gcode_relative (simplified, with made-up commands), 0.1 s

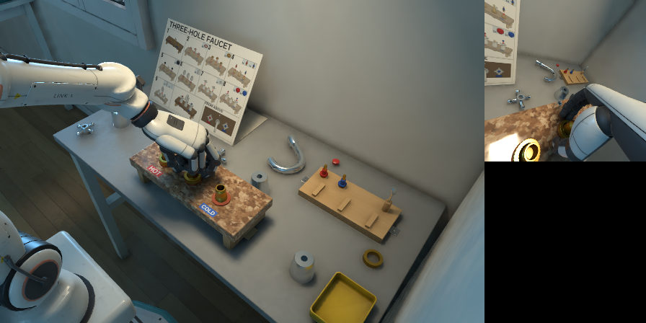R 490 16 112, 0 0 -100, 62 -79 0, 50, tips 24 32 176, 33 102 178, 9 103 178, -14 57 94, -30 56 85. Base. Camera 86 -519 777, 54 47 -70, 66 -76 -1

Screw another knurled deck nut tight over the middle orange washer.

G91 G1 X-6.7 Y-4.9 Z0.2 A0.0 B0.0 C0.0 S50.1
M100 (thumb) -1.8 -1.4 0.3
